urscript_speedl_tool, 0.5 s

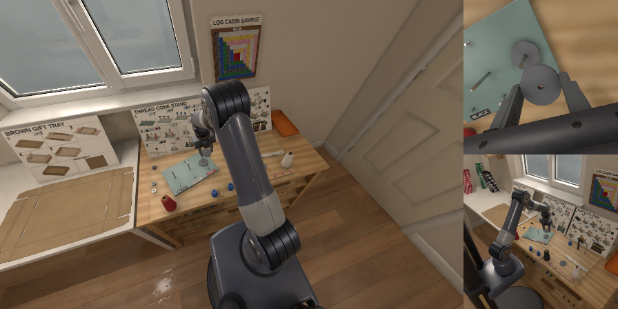R -137 646 539, 0 100 1, 88 -1 47, 50. Base. Camera 1533, 0 78 63, 100 0 0

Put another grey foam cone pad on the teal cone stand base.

speedl(in_tool([0.013, -0.203, 0.021, 0.00, 0.00, 0.00]), a=5)
rq_move(141)
set_base([0.000, 0.000, 0.000])
